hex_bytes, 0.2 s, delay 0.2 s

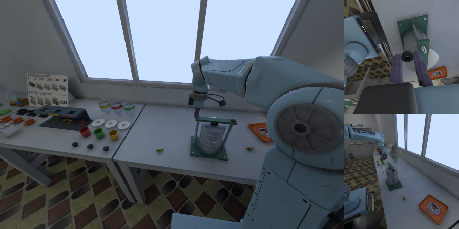R 110 319 423, -1 100 0, 14 0 99, 21. Camera 601, 0 60 80, 100 0 0

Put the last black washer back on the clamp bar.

7D68608847FF8037F0FFF
